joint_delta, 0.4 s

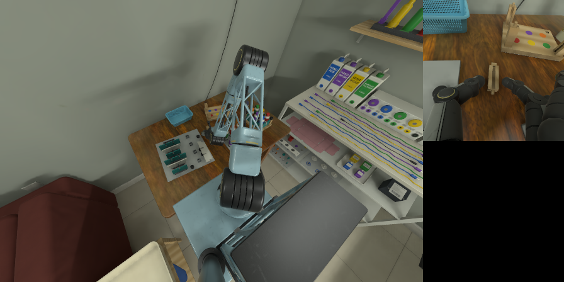R joints 43 62 18 134 -1 -65 63, 619 -234 38, 74 -27 -61, -28 -96 9, 35, tips 0 -30 176, 30 125 157, 0 28 178, -30 119 162. Torso joints 569. Camera -1 163 949, 47 -32 -82, -56 -83 0

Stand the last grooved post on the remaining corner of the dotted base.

R499519496490494492499501t500500500i500499500m500500500r500506494
